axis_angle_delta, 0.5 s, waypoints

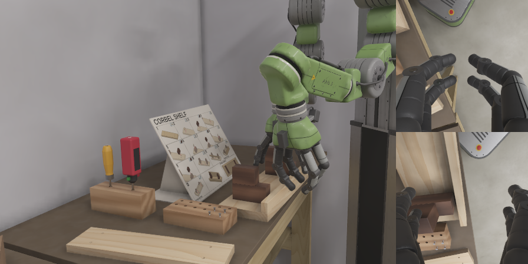R 302 95 131, 0 0 -100, -68 73 0, 126, tips 19 -74 146, 18 74 147, -18 74 147, -18 -74 146. L 375 368 168, -23 -13 -97, -50 87 0, 17, tips 19 16 147, 18 -17 147, -18 -16 146, -18 17 146. Base. Camera 734 1076 420, -18 -97 -17, -98 19 -4

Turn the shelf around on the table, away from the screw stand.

right position: 0.0 0.0 0.0; thumb: 0.0 0.1 0.0; index: 0.0 0.1 0.0; middle: 0.0 0.0 0.0; ring: 0.0 0.0 0.0
left position: 0.0 0.0 0.0; gripper: 1.6; thumb: 0.0 -0.1 -0.1; index: 0.0 0.0 0.0; middle: 0.0 0.0 0.0; ring: 0.0 0.0 0.0
base: 0.0 0.4 -0.5
